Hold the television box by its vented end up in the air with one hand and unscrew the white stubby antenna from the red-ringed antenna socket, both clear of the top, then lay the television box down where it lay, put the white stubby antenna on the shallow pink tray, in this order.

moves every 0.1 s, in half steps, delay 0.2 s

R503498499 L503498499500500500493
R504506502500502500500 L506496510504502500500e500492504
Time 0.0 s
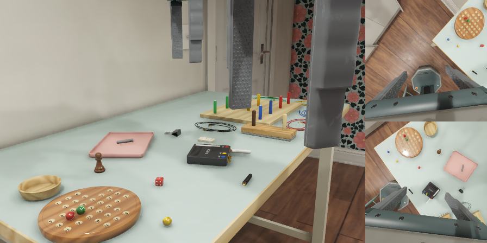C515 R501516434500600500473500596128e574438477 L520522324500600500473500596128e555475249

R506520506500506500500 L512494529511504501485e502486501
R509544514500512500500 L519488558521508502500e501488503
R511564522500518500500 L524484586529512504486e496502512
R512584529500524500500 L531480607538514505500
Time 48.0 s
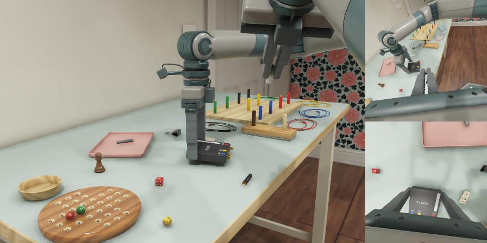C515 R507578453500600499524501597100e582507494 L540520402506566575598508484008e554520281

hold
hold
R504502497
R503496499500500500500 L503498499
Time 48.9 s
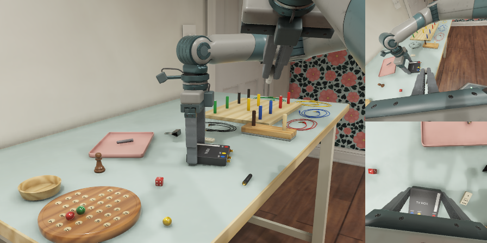C515 R507579453501600500524500597099e582509493 L540520402506566575598508484008e554520281

hold
hold
hold
R504486497
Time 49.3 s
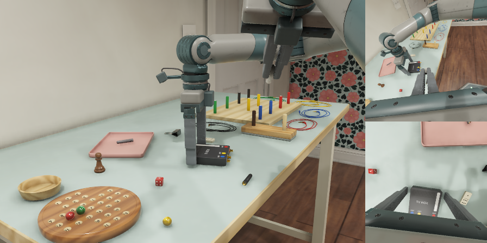C515 R507579453501600500524500597122e582509493 L540520402506566575598508484008e554520281

R504468497499500502496
R508440493499502502500
R513416489496508498493
R524412481492518494500
R531428471485530490493
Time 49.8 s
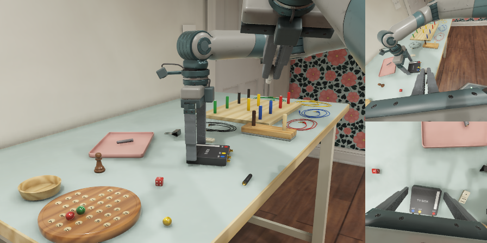C515 R507573453500600499525501597112e582505494 L540520402506566575598508484008e554520281

R540450463482536488500
R542462459481540485492
R542464459481542485500
R542464459481542485493
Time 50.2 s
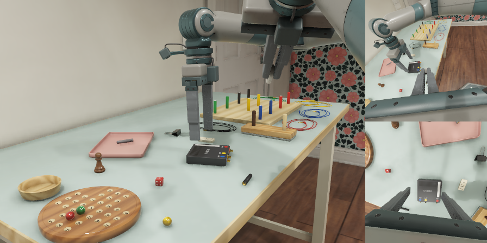C515 R512562448505600491540506591097e584499495 L540520402506566575598508484008e554520281

R542464459481542485500
R542464459480540487493
R542464459480540487500
R541462458480540487492
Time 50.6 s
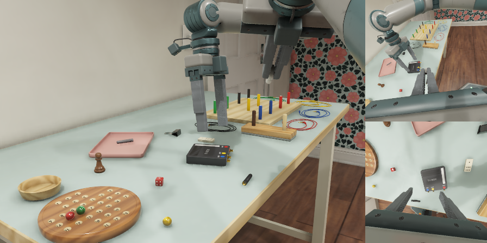C515 R519556441509597479562511578083e587488497 L540520402506566575598508484008e554520281

R540462460480542487500
R540464460478542486493
R539464462478542486500
R537464461480542487493
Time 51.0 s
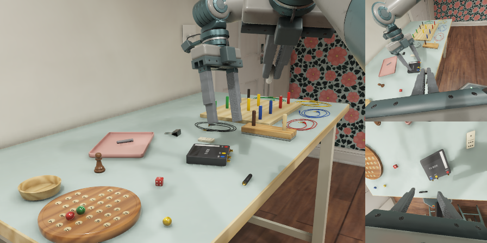C515 R525551435510594466579513560068e593470498 L540520402506566575598508484008e554520281

R538462459480540487500
R538462459480540487493
R538462459481540485500
R537464461481542485493
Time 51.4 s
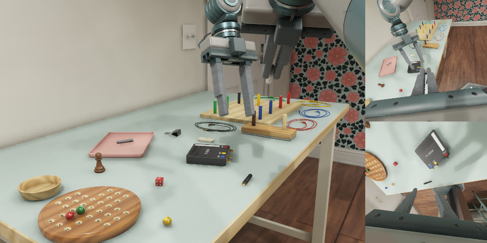C515 R530546429508589455591513540061e598461497 L540520402506566575598508484008e554520281

R535462460480542487500
R537464461480540487489
R534460457480538487500
R531454451482536488494
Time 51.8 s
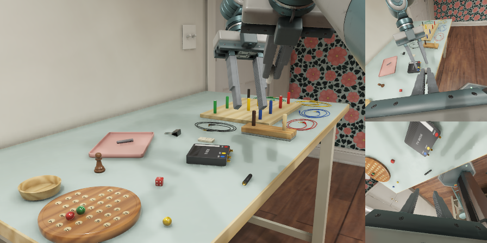C515 R536539422501582443599508513036e607451496 L540520402507566575598508484008e554520281

R522454451485528490500
R514456453
R508468464495508497500
R502480479
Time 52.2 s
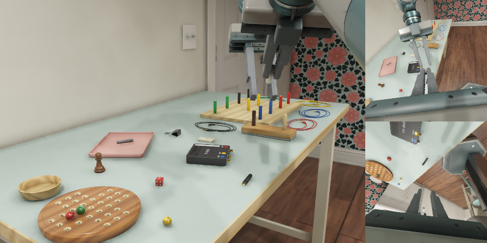C515 R541533415495577436600502495030e613447495 L540520402506566575598508484008e554520281

hold
hold
hold
hold
